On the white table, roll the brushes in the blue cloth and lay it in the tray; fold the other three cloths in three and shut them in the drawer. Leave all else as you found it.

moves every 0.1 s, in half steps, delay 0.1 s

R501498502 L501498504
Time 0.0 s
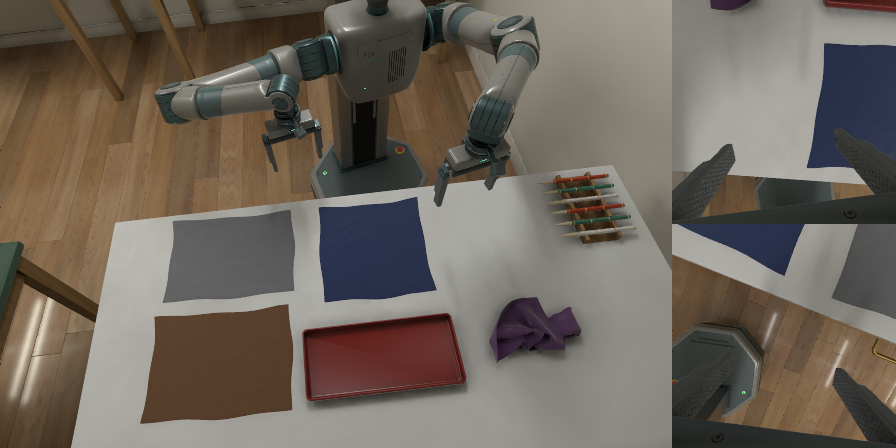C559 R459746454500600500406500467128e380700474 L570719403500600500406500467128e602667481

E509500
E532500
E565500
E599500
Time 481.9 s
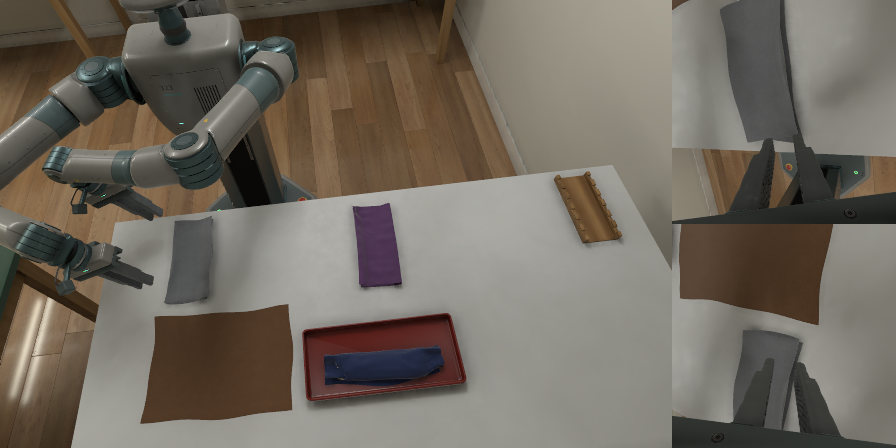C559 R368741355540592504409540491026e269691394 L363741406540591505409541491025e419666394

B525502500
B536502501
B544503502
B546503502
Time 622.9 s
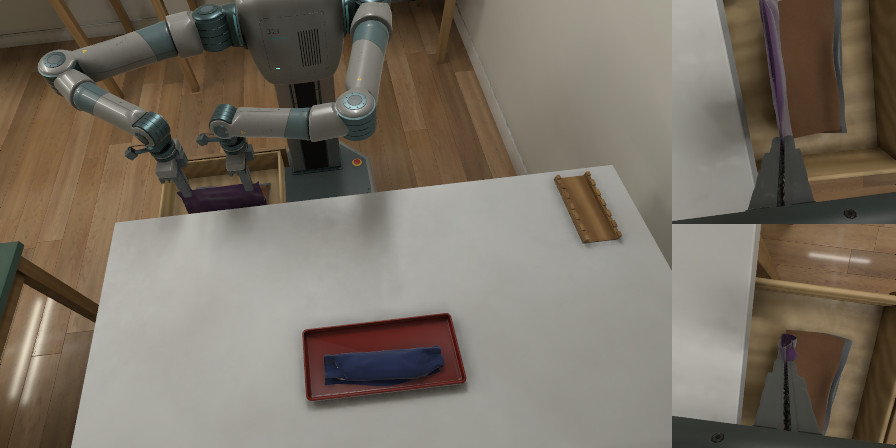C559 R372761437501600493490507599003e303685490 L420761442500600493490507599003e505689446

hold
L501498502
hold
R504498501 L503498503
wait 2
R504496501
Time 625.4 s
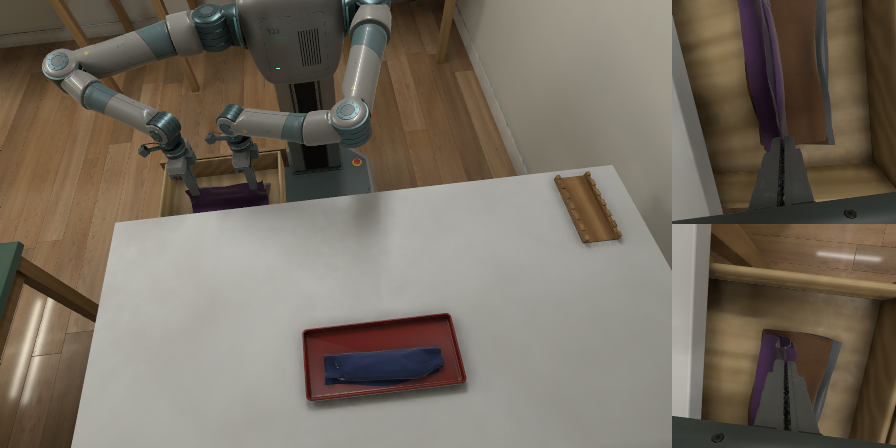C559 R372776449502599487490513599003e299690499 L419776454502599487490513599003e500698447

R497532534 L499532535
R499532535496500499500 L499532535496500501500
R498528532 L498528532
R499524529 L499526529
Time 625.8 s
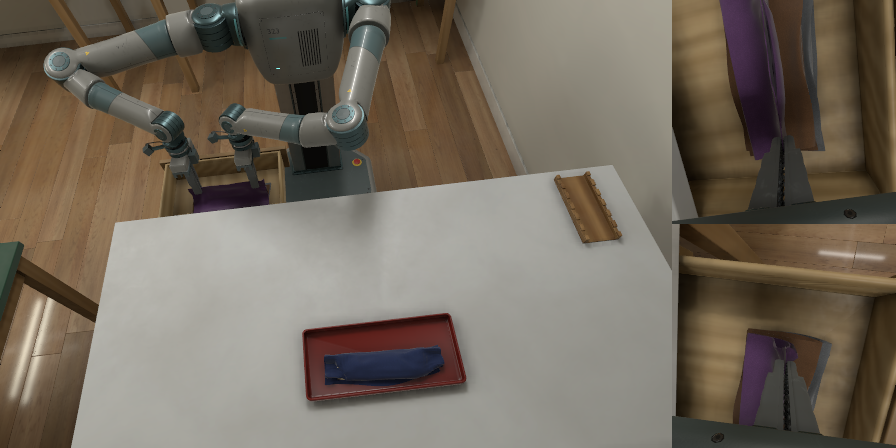C559 R371781455502599485490515598003e297692502 L418781459502599485490515598003e498701447

R500520525 L498522524e486510505
R499516520 L499518520
R500514516 L500514516
R500510515 L500512515
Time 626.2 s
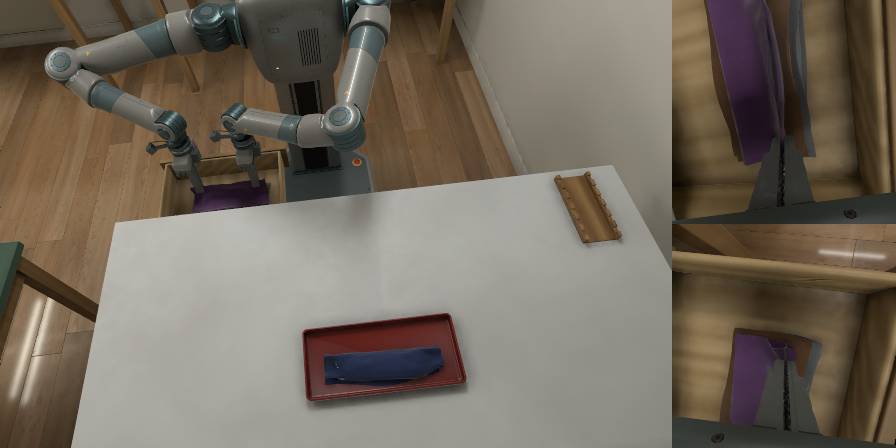C559 R370785458502599485490515598003e297693504 L418785463501599484490516598003e497703448

R501508513 L501508513
hold
hold
hold
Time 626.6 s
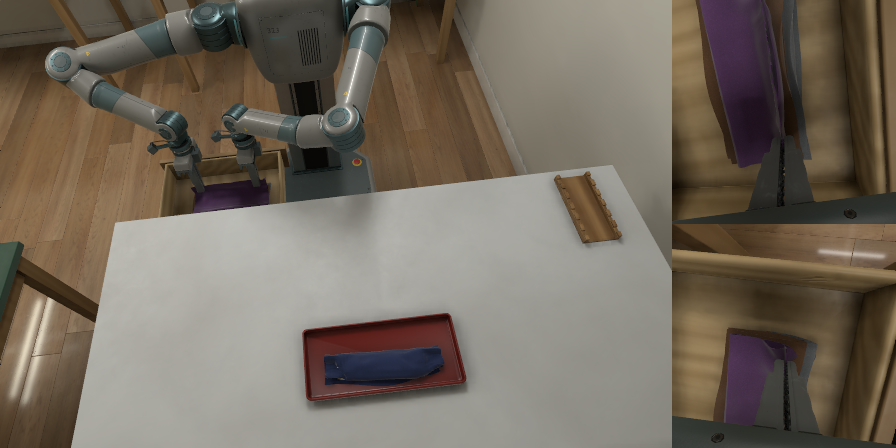C559 R370786459502599485490515598003e297693505 L418786464501599484490516598003e496704448

hold
R500502506501500502500 L500502506502500501500
R499506510 L499506510504500499500
R501510513504500501500 L501510513
R501510513506500502500 L501510513504500499500
L501506511504500501500
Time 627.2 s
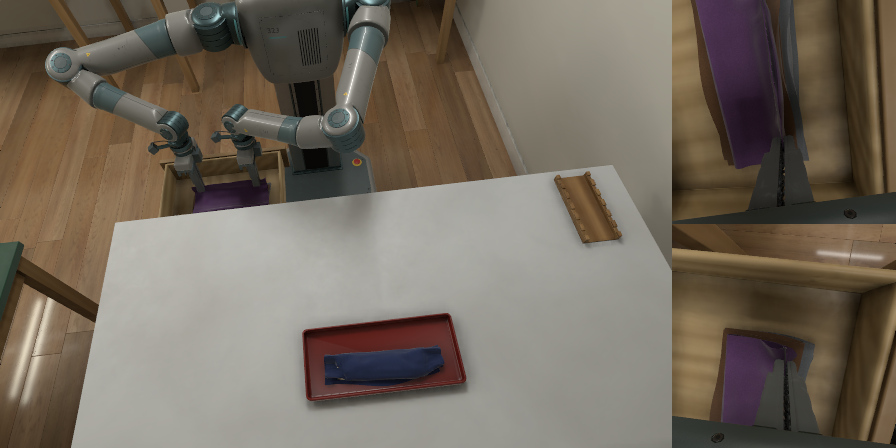C559 R370787460501599486490514598003e297693504 L418787465502599486490514598003e496705448

L500502506
R501500504
hold
hold
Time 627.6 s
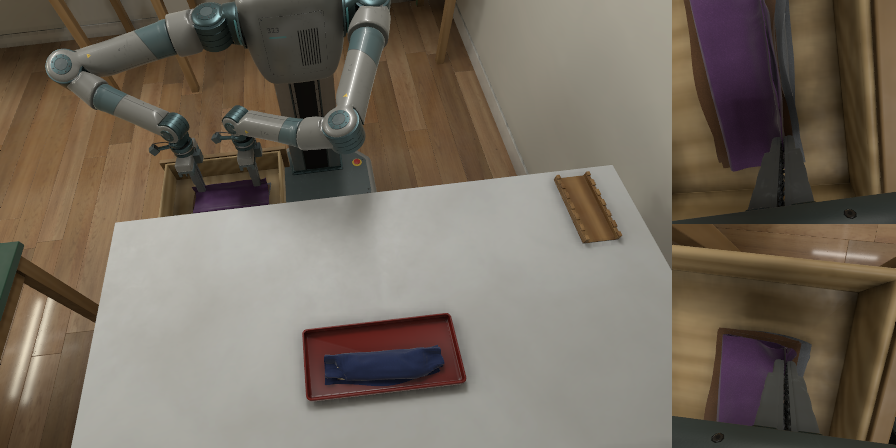C559 R370788461501599488490512599003e297693503 L418788466501599488489512599003e496706449

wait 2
R501498502500500500510 L501498504500500500510
R500498506 L500498506502500501500
R502498509502500499500 L502500509
R501498511504500499507 L501500511504502501507
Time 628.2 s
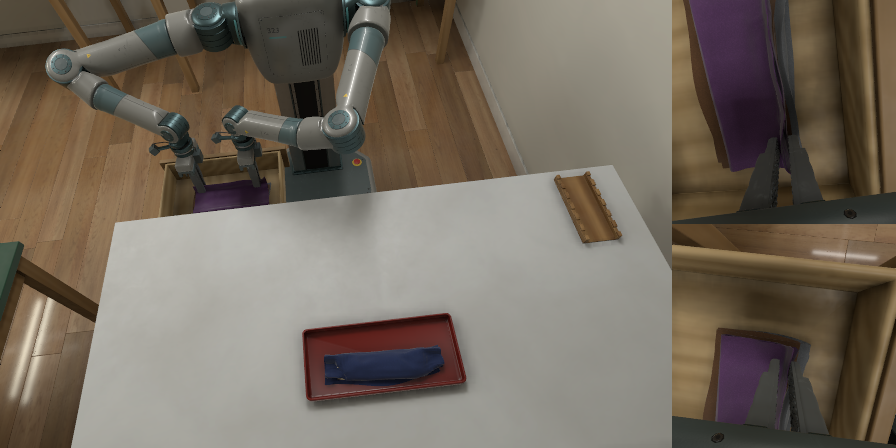C559 R370788461501599488490512599013e297693504 L417788466501599488489512599013e496706449

R501498511 L501500511504502501500
R501498511506500502504 L501498513506500502504
R499498510506500502500 L499498512
R499498510506500502500 L499498510506500500500
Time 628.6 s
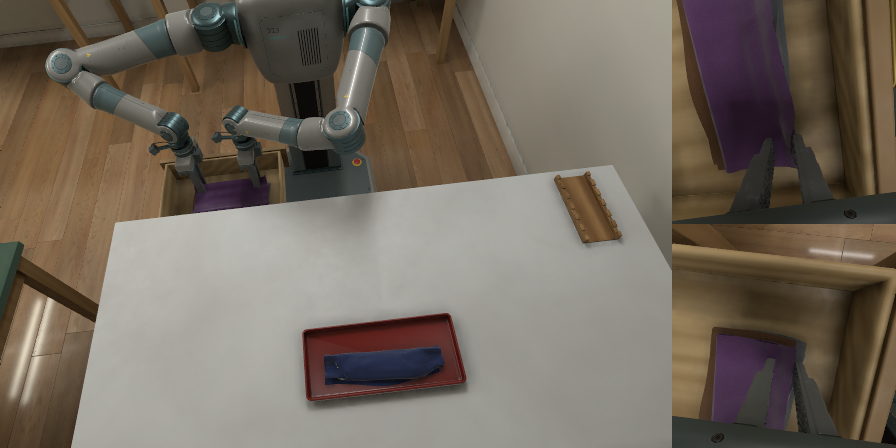C559 R370788463501600491490509599024e297693503 L417788468501600491490509599024e497707449

R499494510506500502500 L500494508506500500500
R500488508506500502500 L500488508506500500500
R502480509508500502500 L502480509508500502500
R502470507508500500503 L502472507508500502503
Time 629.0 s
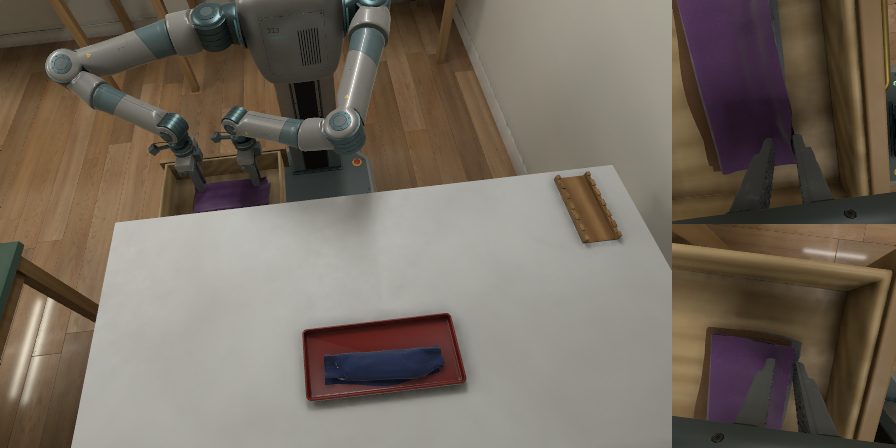C559 R370787464501600494490506599024e297693503 L417787469501600494490506599024e497707449

R501462504508500500500 L503464505508500502500
R501456504508500500500 L501458504508500500500
R501450502510500501500 L501450502510500501500
R502442499512500501500 L500440500512500501500
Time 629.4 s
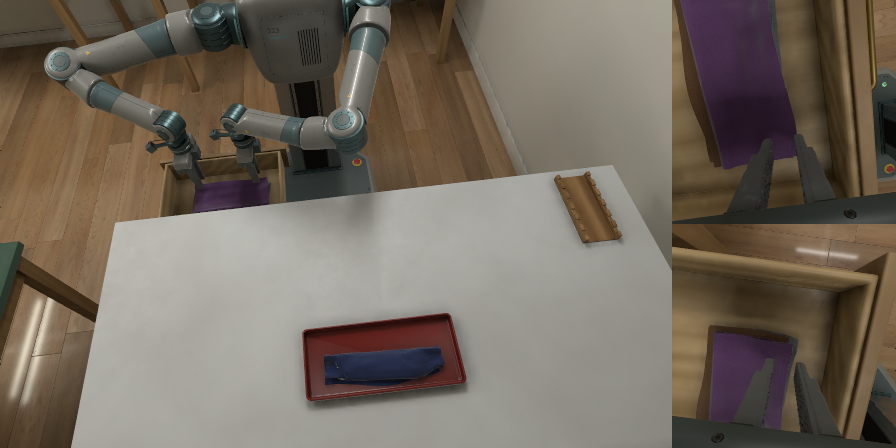C559 R370782465501600499490501599027e297692503 L417782470500600499490501599027e499705448

R502430494514500502500 L503430495514500502500
R503422490514500502500 L503420490514500502500
R503416490514500502500e509472473 L503416488514500502500e507476496
R504416491514500502500 L503416488514500502500e510462494
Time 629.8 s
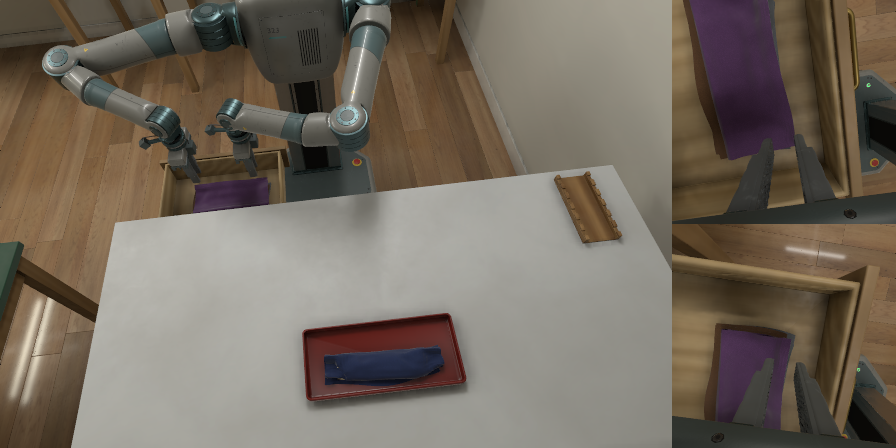C559 R370771463500600506490494599027e298689501 L417771468499600506490494599027e501700447

R504426491512500503500 L504428493512500501500e505462495
R504440493510500503500 L504440493510500501500e507466496
R503460497508500502500 L503460497
hold
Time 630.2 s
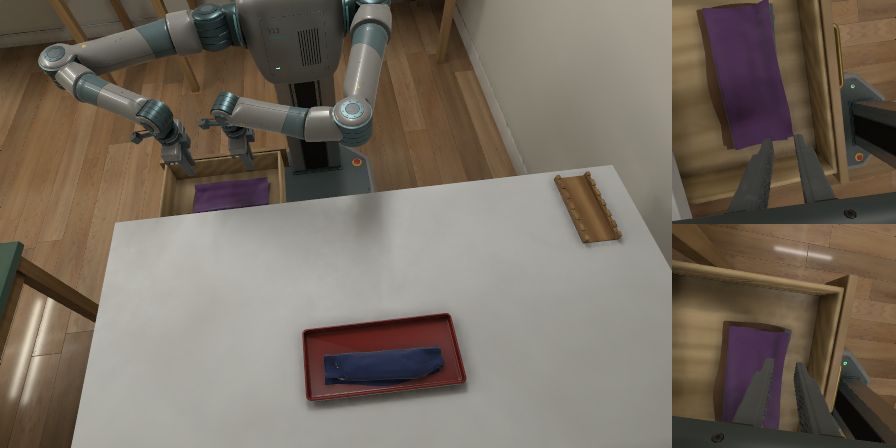C559 R370760462499599512490488599027e299685497 L418760467499599513490487599027e503694446

hold
hold
hold
R492488490 L491498518498498506500
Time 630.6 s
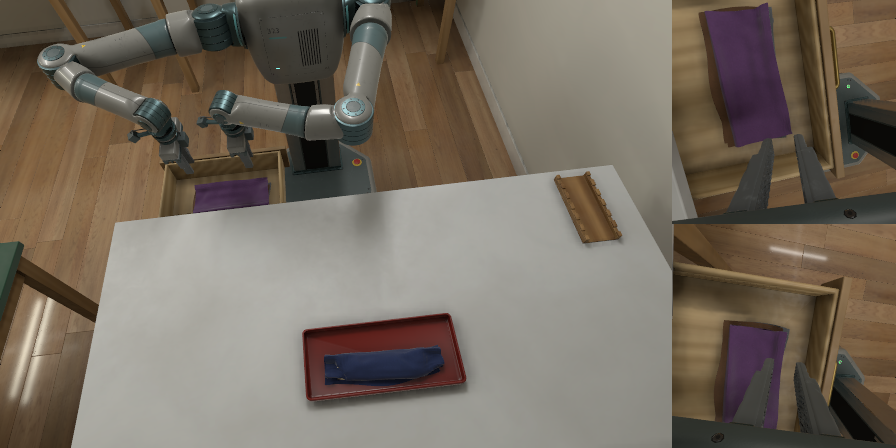C559 R370758462499599514490486599027e299685497 L418758466499599514490486599027e503694446

R485476477498498499503 L483500533499498512497
R476462465496498499500 L472500552497496520500
R470454457 L465502563496496524500
R465450452494498500500 L461502570495494528500
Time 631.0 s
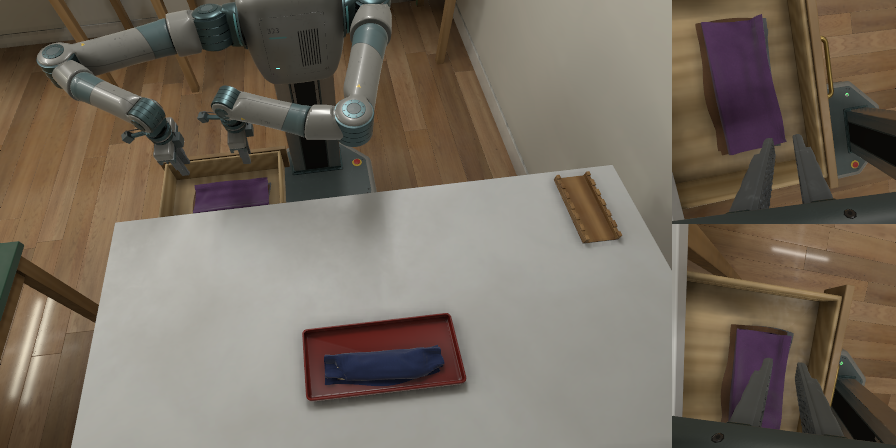C559 R368755458499599513489487599030e299684498 L415758471492599513489487599024e503695446

R462446447494498500505 L458502574497494528500
R462446449494498500500 L460502572497494528500
R461448450494498500503 L463502569497496526500
R462450455494500500500 L468508566493498525500
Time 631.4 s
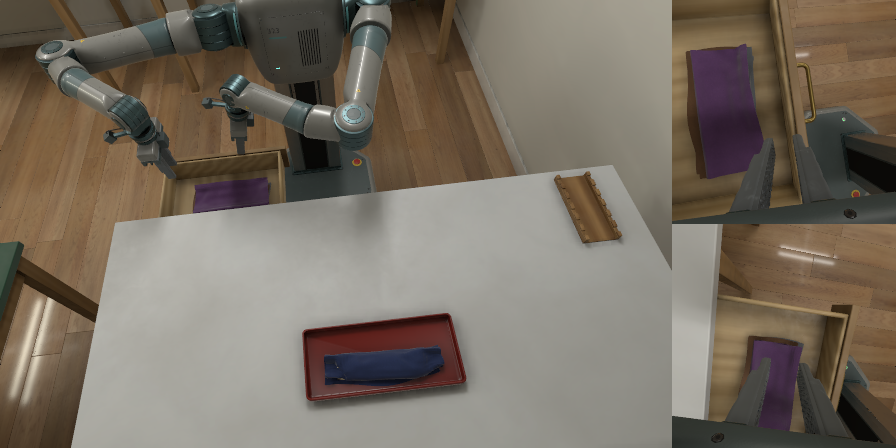C559 R361747449499599510488490599038e299683499 L408759482477597509488488599024e503700447

R464452457492500500504 L472510561492498523500
R461452459492500500500 L476516560490498522500
R461452461490500499504 L477522556490498522500
R462454463490500499500 L480528553489498520500
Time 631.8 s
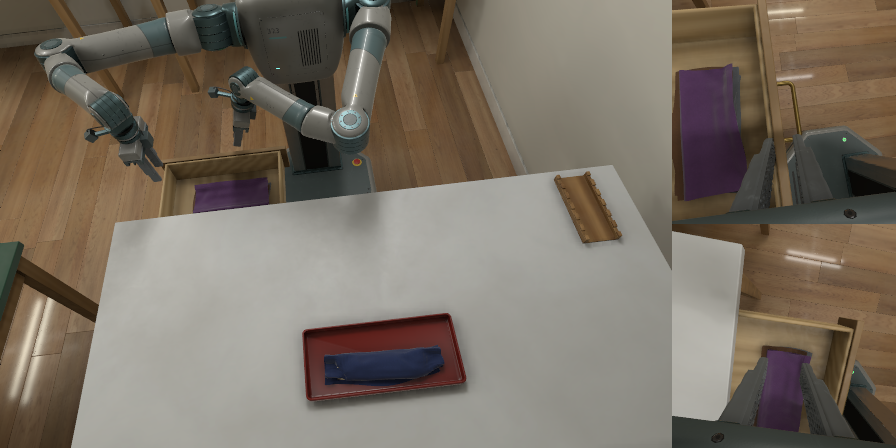C559 R354738441500600506488494599046e298681500 L403762493464593504488491599024e500707448

R464456466489500501504 L481530549487498517500
R469462469 L481532540488500513500
R474466474494500500504 L480536530489500511500
R479472478 L479538515492500506500
